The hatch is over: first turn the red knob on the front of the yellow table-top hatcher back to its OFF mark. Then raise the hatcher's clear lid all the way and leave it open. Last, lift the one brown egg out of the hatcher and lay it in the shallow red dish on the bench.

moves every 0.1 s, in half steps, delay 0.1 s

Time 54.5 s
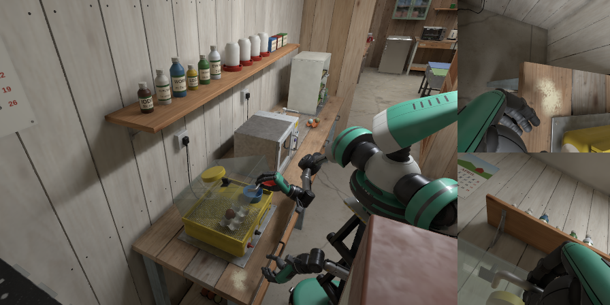C531 R528676483406526522476404512000t515540623i521551624m504548623r488548622l473554609e605701551 L535731419447532579534423554034t515478624i521428625m504429625r487428622l472426610e649711367

R443402534492500488500m500499500e461468506
R438408538492500488500e461470503
R435412540492500488500e460470499
R429416542492502488500t501517493r500499500e460470495
R425420547492502488500e461468492
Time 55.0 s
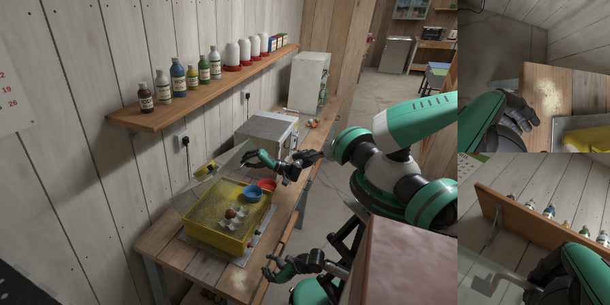C531 R510655493410539520465408518000t515540623i521551624m504548623r488548622l473554609e595693551 L535731419447532579534423554034t515478624i521428625m504429625r487428622l472426610e649711367

R421426549492500488500e461468492
R420432551492500488500e460466490
R417440553492500488500e461466488
R413446555490502489500e461466483
R409452556490502489500e462464480
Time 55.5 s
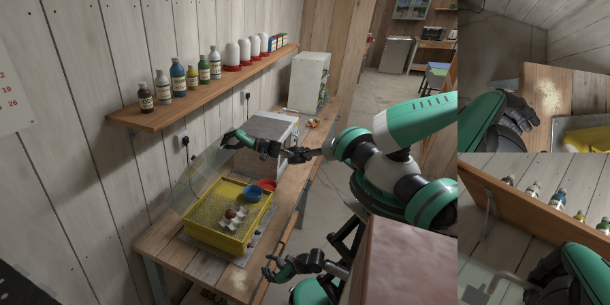C531 R487641505415550517454415524000t515540623i521551624m504548623r488547622l473553609e585685548 L535731419447532579534423554034t515478624i521428625m504429625r487428622l472426610e649711367

R409460559492500488500
R407466560492500488500
R407474560493502490500t500517493
R407482560493502490500l500499500
R407490560493500490500
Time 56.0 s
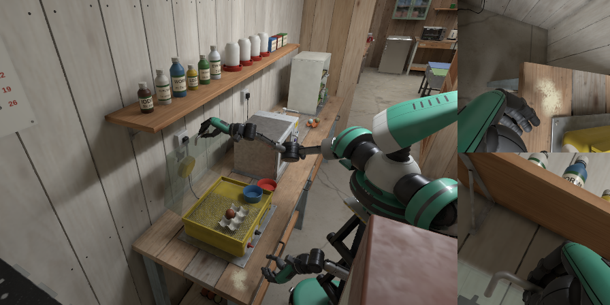C531 R462637518422561513444422529000t516540623i521551624m504547623r488547622l473553609e575675540 L535731419447532579534423554034t515478624i521428625m504429625r487428622l472426610e649711367

R414496556493500490500
R427500550494502492500l500498499
R440502542495502494500
R453502536496500495500
R465502528496500495500
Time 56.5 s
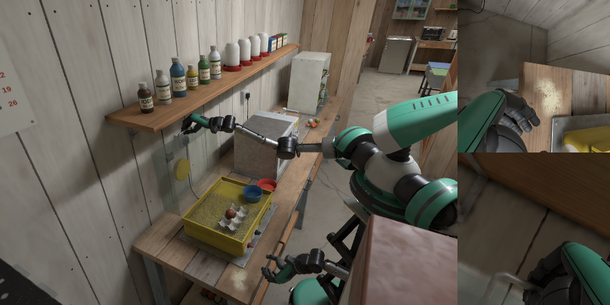C531 R443639528427568510438429533000t516540623i521551624m504547623r488547622l472552609e568663531 L535731419447532579534423554034t515478624i521428625m504429625r487428622l472426610e649711367

R474500524496502497500
R483500519
R488498517499502498500
R493496512
Rt499517493i500494498
